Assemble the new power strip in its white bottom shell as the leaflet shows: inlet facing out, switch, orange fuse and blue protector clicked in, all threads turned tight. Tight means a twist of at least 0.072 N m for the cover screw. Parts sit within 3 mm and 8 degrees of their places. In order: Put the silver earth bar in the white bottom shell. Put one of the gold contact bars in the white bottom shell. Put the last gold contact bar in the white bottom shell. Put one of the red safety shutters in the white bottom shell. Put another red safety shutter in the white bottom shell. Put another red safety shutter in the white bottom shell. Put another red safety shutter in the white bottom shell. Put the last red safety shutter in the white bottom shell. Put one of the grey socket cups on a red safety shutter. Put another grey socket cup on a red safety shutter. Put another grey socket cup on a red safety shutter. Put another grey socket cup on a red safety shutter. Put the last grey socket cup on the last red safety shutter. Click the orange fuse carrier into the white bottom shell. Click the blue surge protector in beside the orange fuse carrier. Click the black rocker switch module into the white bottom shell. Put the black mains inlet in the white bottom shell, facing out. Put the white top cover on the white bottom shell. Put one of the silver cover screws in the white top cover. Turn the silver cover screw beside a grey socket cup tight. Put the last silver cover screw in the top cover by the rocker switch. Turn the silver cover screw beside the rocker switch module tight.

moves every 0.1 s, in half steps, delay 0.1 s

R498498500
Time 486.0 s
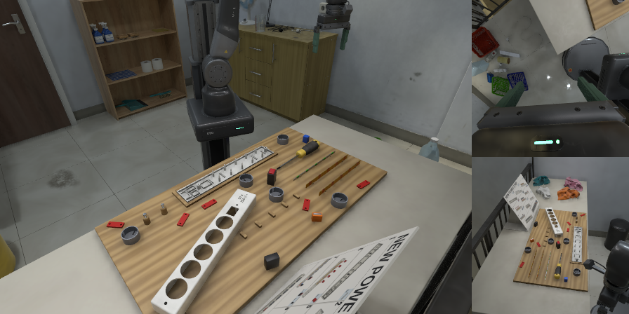C535 R592573531500600500404500473110e505483534

B501496503
B505487510
B511474519
R495498495 B517461528
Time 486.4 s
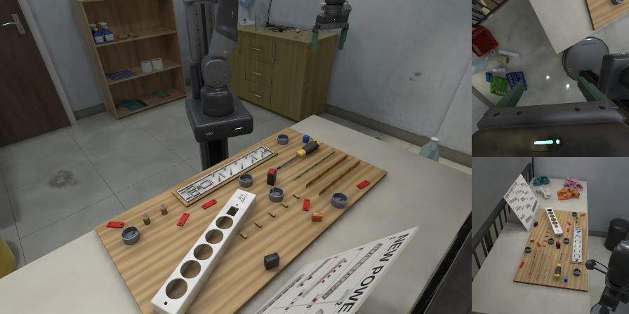C535 R588573531500600500405500470110e501483532

B521452535
B523446539
B524444542
B525444542
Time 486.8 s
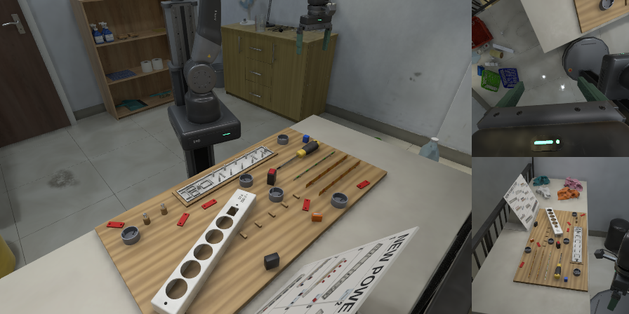C535 R570573528500600500408500460110e484483519

B523448539
B520455533
B515464527
B510476518
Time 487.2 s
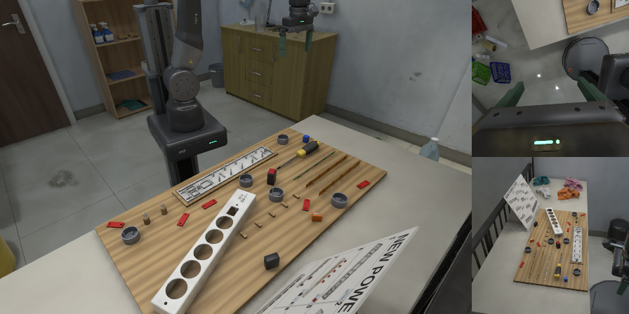C535 R555573523500600500413500450110e470483506

B505489509
hold
hold
hold
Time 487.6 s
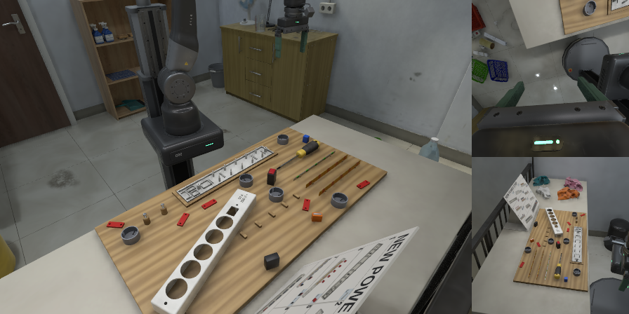C535 R554573523500600500414500449110e469483504

hold
R498504479500494500460
R502510457500486500460
R503518429500474500460
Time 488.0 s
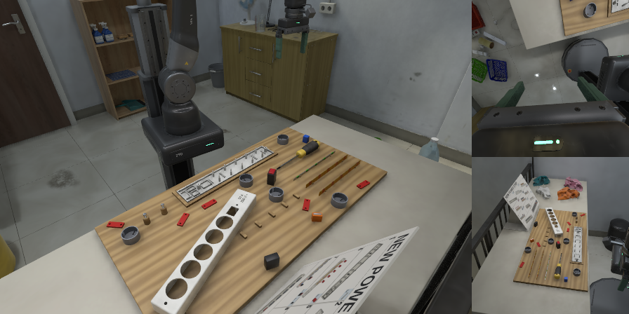C535 R554574521500600500416500446110e469483504

R504526408500460500500
R506530393500448500460
R506530389500440500460
R505530391500432500460
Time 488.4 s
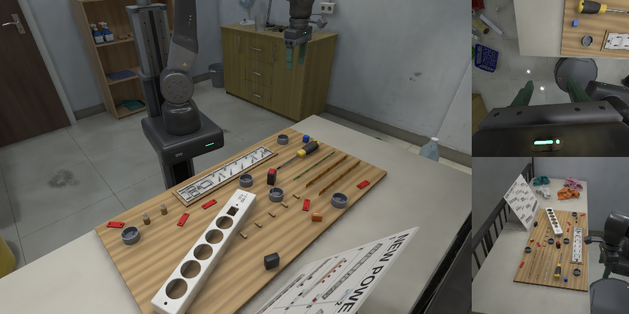C535 R555580498500600501441500419070e471483498

R505530391498428499460
R506530389498426499500
R506530389500426500463
R505530391500426500500
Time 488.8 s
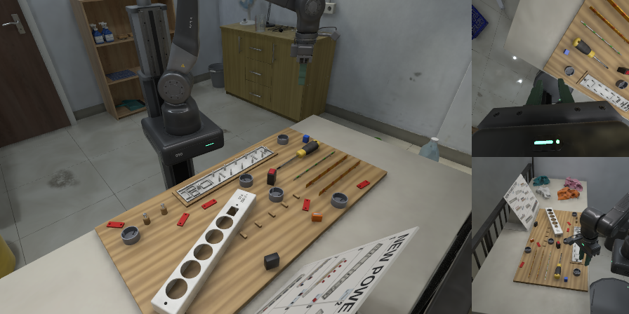C535 R557587474500600501492501400030e478485493

R505530391498426499500
R505530391498430499500
R505530391498436499500
R506530393498442499500
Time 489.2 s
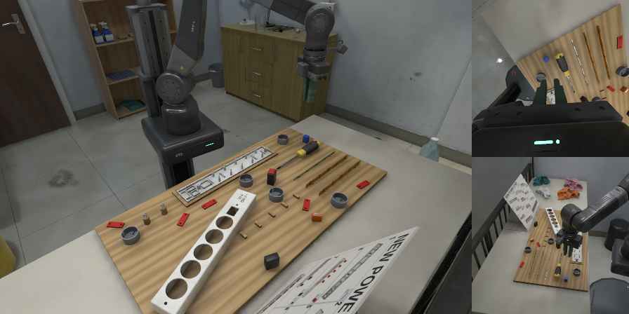C535 R558593454499600501537501407014e484487486

R506528399498452499500
R504520423500466500500
R501512448500480500500
R498506475
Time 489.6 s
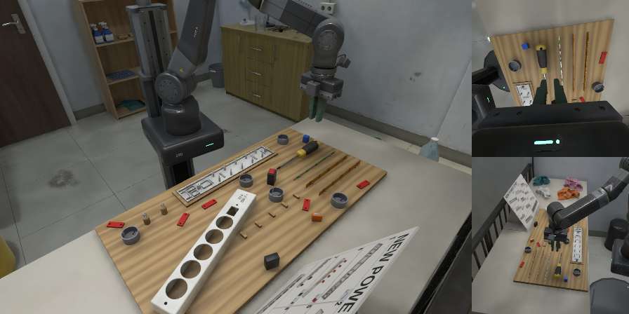C535 R559599435499600501563501423014e492492477

R497500492498498499500
R497498501
hold
hold
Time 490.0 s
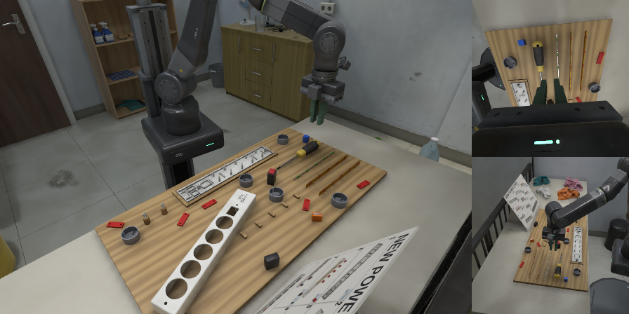C535 R559599433500600500565501424014e493493475

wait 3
R497496501
R497496503
hold
hold
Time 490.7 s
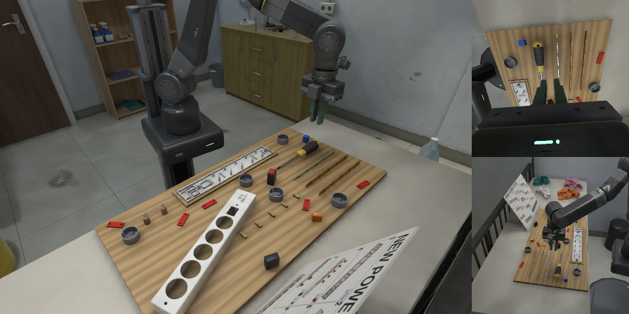C535 R559599433499600500565501424014e493492476

hold
R504516495
R512538492
R523566488
R525586487
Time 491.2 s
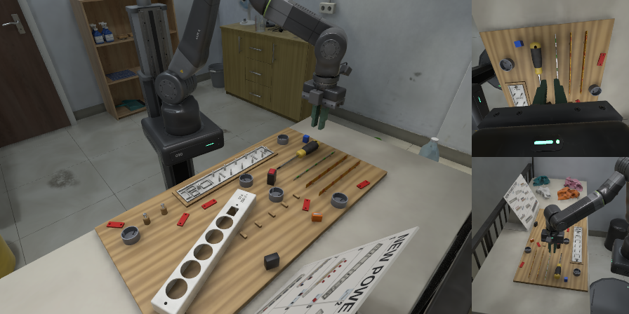C535 R562607431499600500565501424014e499496473

R520598489
R512594492
R505572498
R500544500
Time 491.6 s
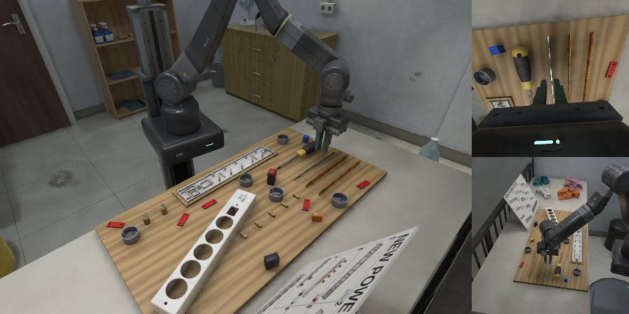C535 R566627430499600500565501424014e510505468

R497518501
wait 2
R497498501
R497500501
R498510499
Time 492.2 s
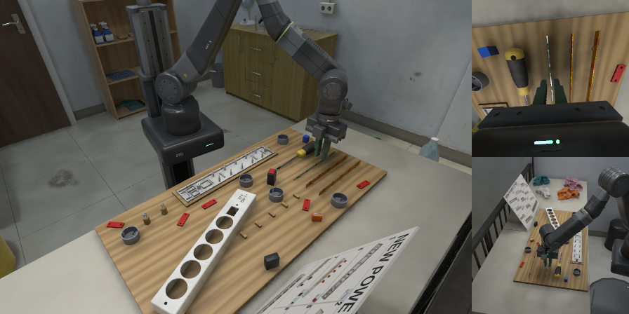C535 R566629430499600500565501424014e511506468

R498520499
R498522499
R499516502
R497508501
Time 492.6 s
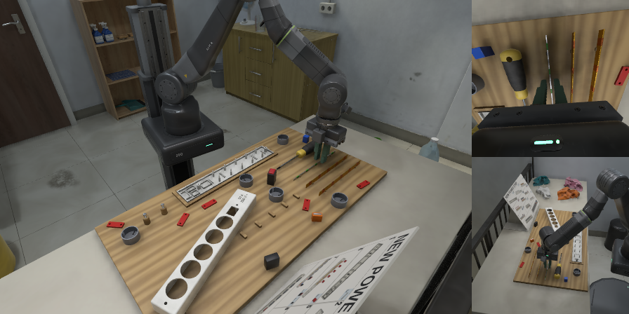C535 R566633429499600500565501424014e513508467

R497502501
hold
R497498501499500497486
hold
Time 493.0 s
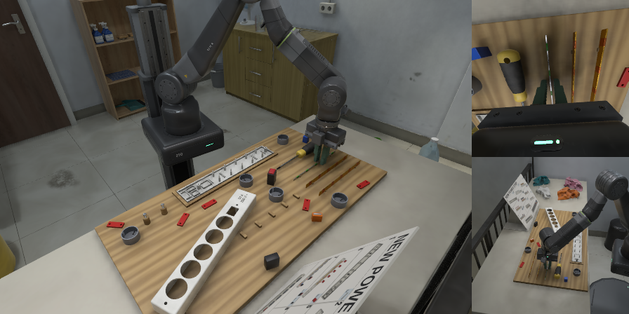C535 R566634429499600500565501424014e514509467

hold
hold
hold
hold
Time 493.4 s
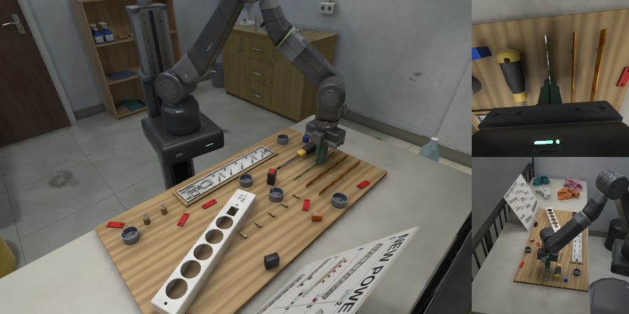C535 R566634429500600500565500424001e514509467

R497484501
R496464500
R480438500
R458424501
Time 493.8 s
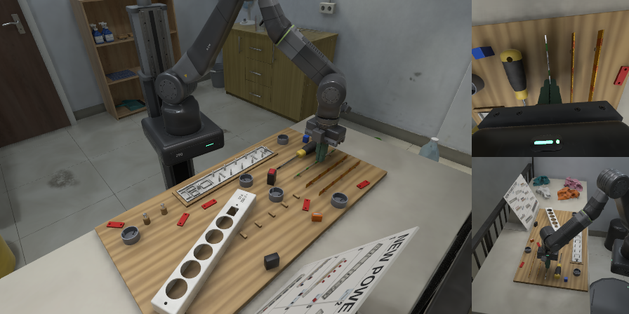C535 R566629429500600500565500424001e510505468

R427436502
R403458502
R389480503
R385492503
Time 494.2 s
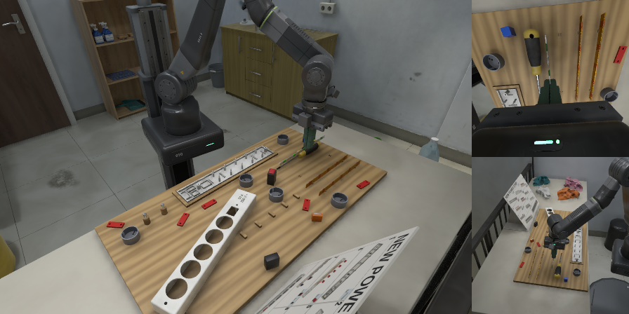C535 R549618430501600500565499424001e494494471

R382498504
R382500504
R383502502
R387510502
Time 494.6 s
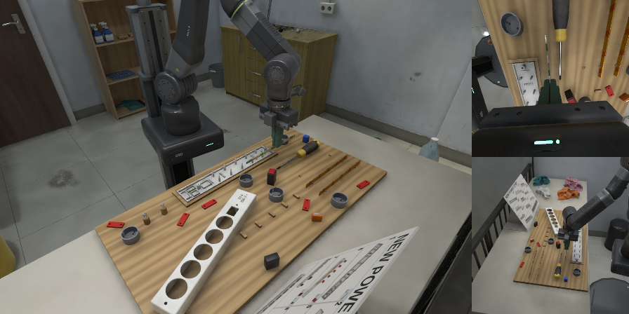C535 R524618430501600500565499424001e480488473

R400532503
R420552503
R453552501501500503500
R483540499
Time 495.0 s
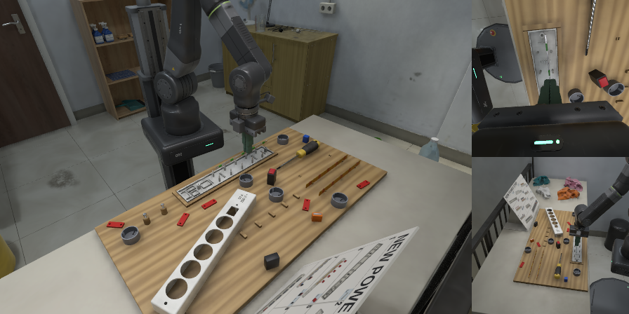C535 R506624431501600500565499424001e477487471

R498522499
hold
hold
hold
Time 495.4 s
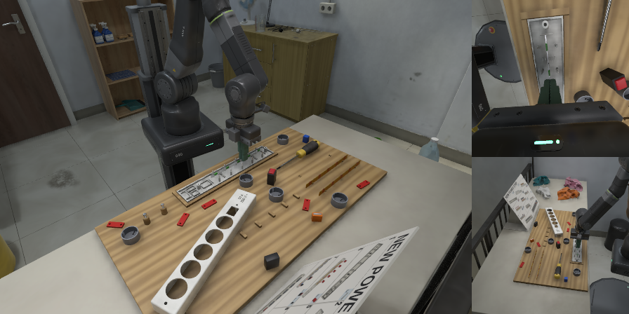C535 R504630431500600500565500424001e481489467

hold
hold
hold
R500500500
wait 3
R500506500
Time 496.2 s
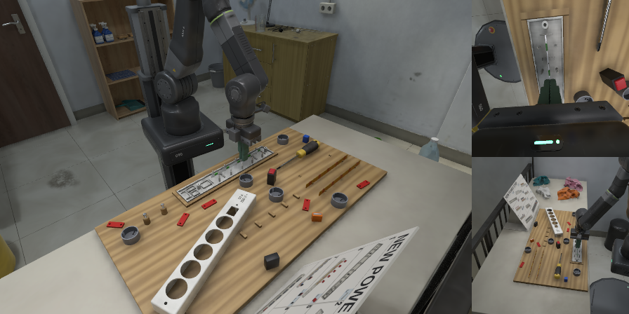C535 R504630431500600500565500424001e481489467

R500510500498502499500
R500510500
R499506502
hold
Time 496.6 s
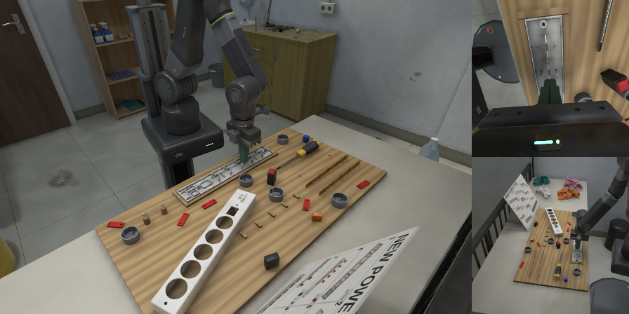C535 R504632431500600500564500423001e483490466

R499502502
R499504502
R498504499
R498506499
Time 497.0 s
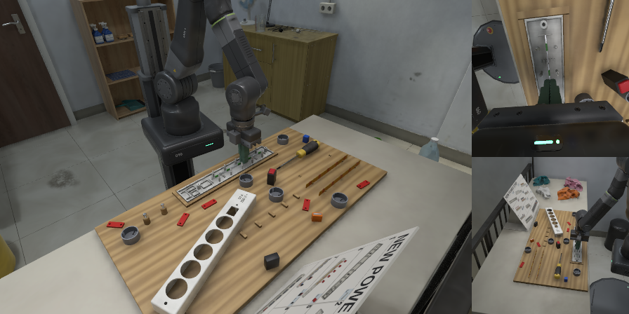C535 R504632431501600500564499423001e484491466

R498508499
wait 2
R497504501
R497502501
R497500501499498502500
R497500503499496502500
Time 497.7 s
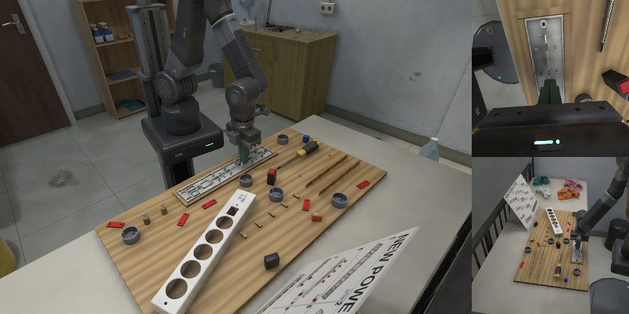C535 R504633431501600500564499424001e484491466

hold
hold
R500500500500502500500
R501500498500506500500
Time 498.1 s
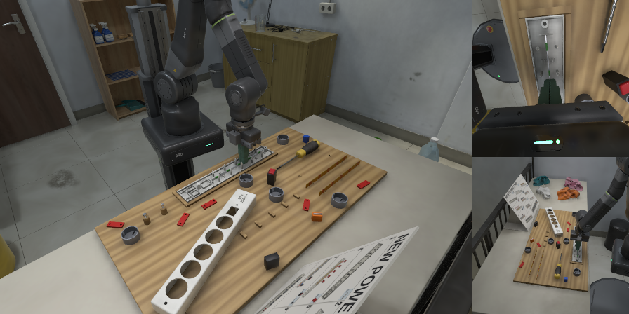C535 R504633431500600499565500424001e484491466

R502500496
hold
R500502500
R499504502500498500500
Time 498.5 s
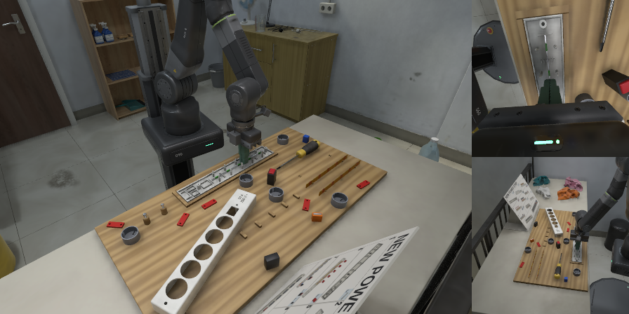C535 R504633431500600500564500423001e484491465

hold
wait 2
R497502501501500498510
R497502501501500498509
hold
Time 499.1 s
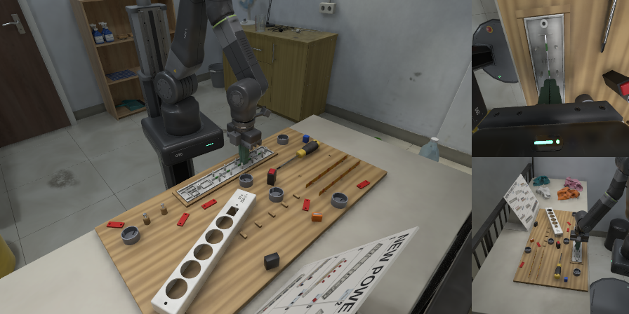C535 R504633431500600499565500424001e485491465

hold
R500500500
R500498500
hold
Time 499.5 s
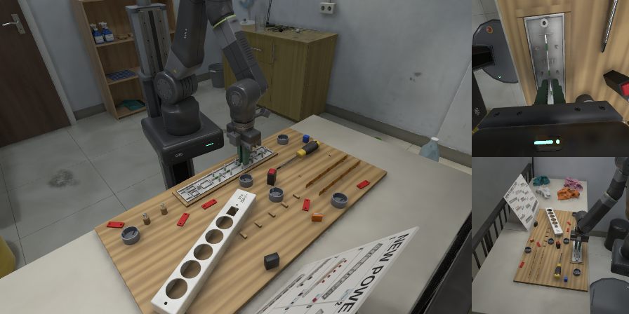C535 R504634431500600500565500424010e485491465

hold
hold
R499482502
R502464501
R521456498
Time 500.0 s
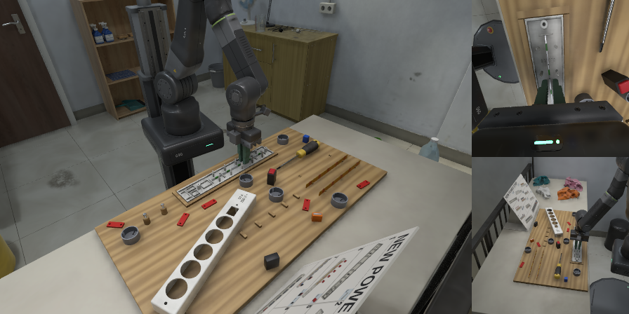C535 R505630431500600500565500424010e482489467

R546460494500500500504
R579472489
R603488485
R615498483
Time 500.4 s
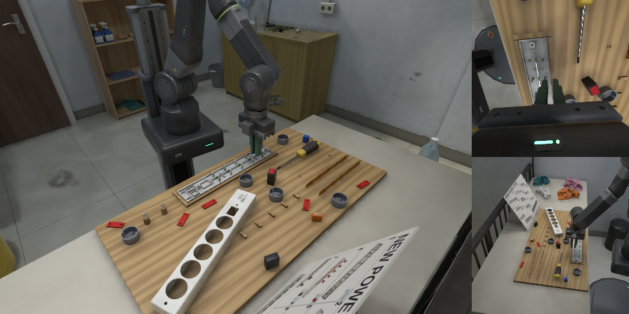C535 R520624429500600500565500424013e485490469

R617500484
R617498484
R615498483
R614500485
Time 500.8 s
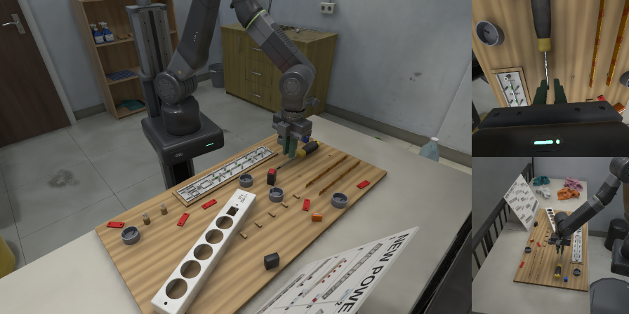C535 R546624425499600500565500424014e498498467

R614502485
R609506485
R598512487
R565522492
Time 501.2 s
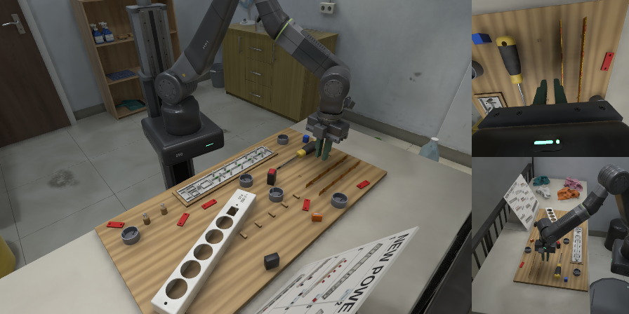C535 R567625422499600500565500424014e509505465

R530526496
R509516500
R500506500
hold
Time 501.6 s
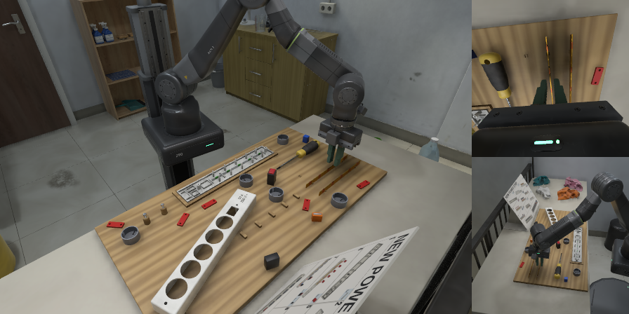C535 R574629421500600500565500424014e516512464

hold
hold
hold
R496496500
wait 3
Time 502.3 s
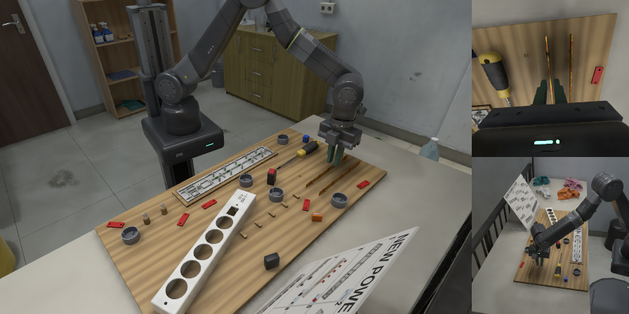C535 R574629421500600500565500424014e516512464

R497506501
R497514501
R497516501
R497512501
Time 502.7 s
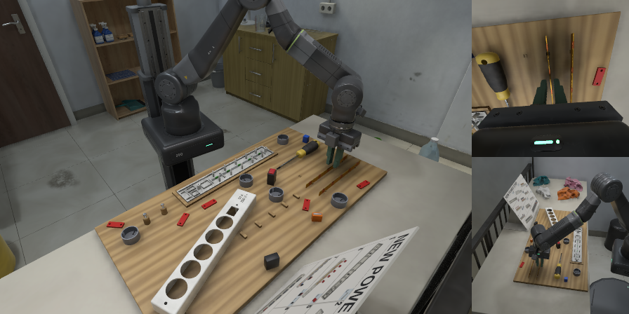C535 R574631421500600500565500424014e517513463

R497506501
hold
hold
R497498501500500500487
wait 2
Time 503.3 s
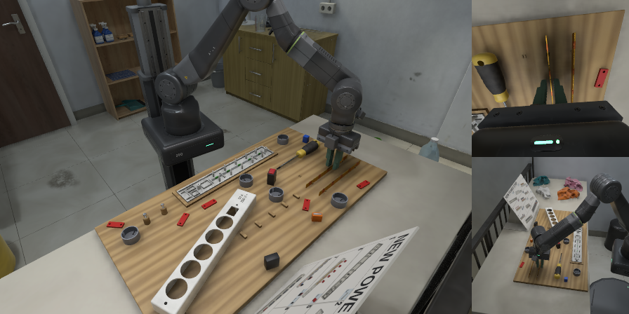C535 R573633421500600500565500424014e517513463

hold
hold
hold
R497484501
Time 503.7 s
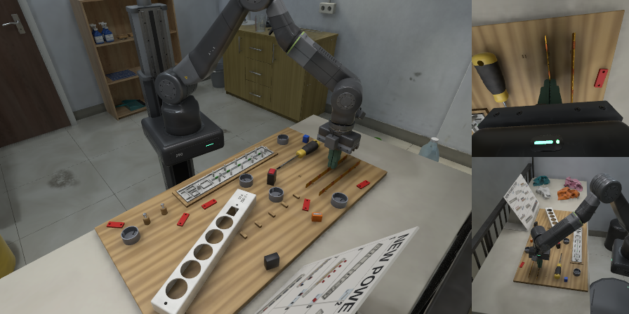C535 R574633421500600500565500424001e517513463

R495468502
R483444503
R464430506
R436436511
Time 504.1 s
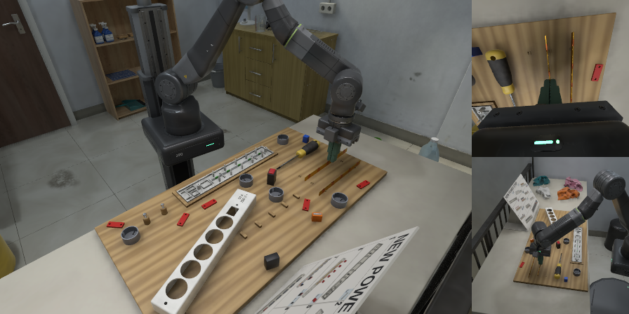C535 R570623422500600500565500424001e511507465

R410456515
R396478517
R392492517
R392498517
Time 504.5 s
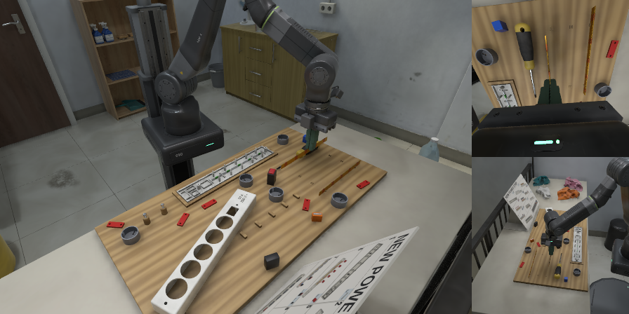C535 R552617425500600500565500424001e500498468

R391498519
R389498518
R391498519
R392500517
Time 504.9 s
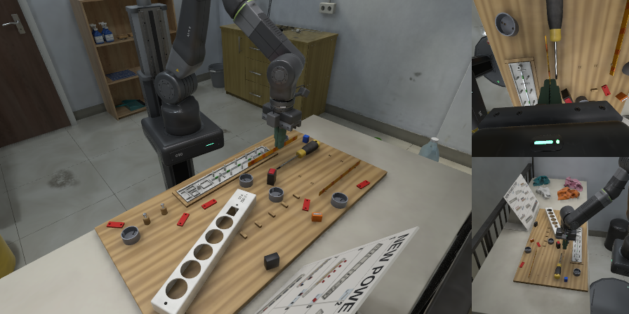C535 R529617428500600500565500424001e486490471

R393506518
R400520517
R415536514
R448542508
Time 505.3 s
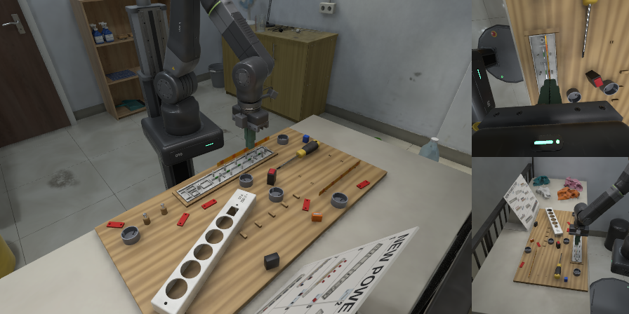C535 R505621432500600500565500424001e474486473

R479542504
R496536500
R499526502
R500512500
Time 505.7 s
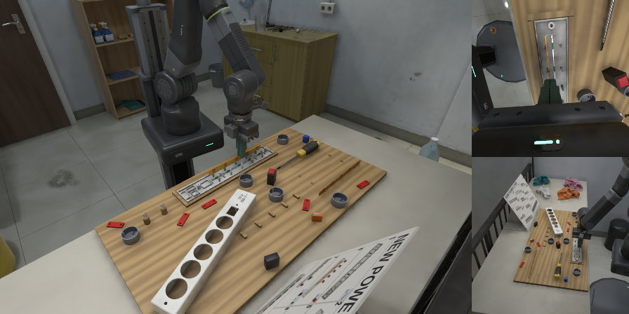C535 R503629433500600500564500424001e480488469

hold
R500500500
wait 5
R500500500
hold
hold
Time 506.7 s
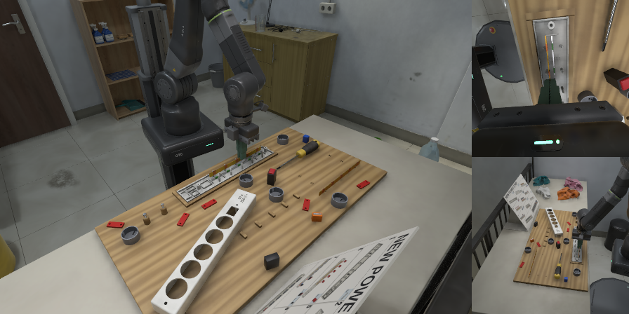C535 R503630433500600500565500424001e481489468

hold
R500500500
hold
R498502499
R498502499
R498504499
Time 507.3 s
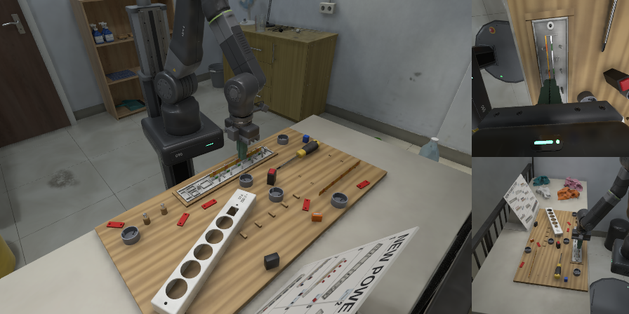C535 R503630432500600500565500424001e481489468

hold
R499504502
R499504502
R499506502
R499508502
